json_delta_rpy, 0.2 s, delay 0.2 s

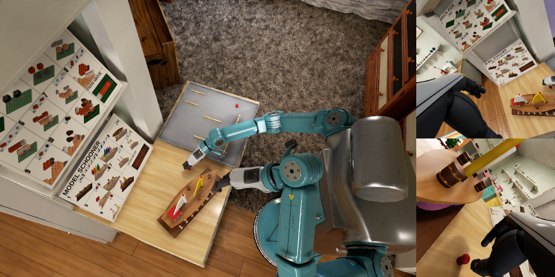R 657 -188 58, 39 -2 -92, 64 72 26, 17, tips 15 24 125, 16 68 125, 6 44 74. L 448 71 571, 0 0 -100, -100 0 0, 96, tips 15 12 123, 21 -106 124, 4 -106 125. Base. Camera 522 294 1273, 4 -47 -88, -100 -7 0

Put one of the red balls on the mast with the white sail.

{"right": {"position": {"x": 0.1, "y": -0.3, "z": -1.1}, "rotation": {"roll": -5.2, "pitch": -1.2, "yaw": 1.8}, "grip": 0.16}}
